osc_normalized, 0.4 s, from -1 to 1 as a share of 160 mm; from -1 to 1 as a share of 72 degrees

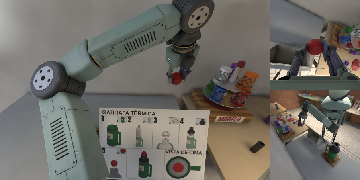R 505 -380 350, 25 -35 -90, -24 -93 29, 46. Base. Camera 233 -41 574, 71 -38 -59, -47 -88 0

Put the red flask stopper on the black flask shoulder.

[0.221, 0.658, 0.034, -0.046, 0.076, 0.375, 0.39, 0.000, 0.000, 0.000]
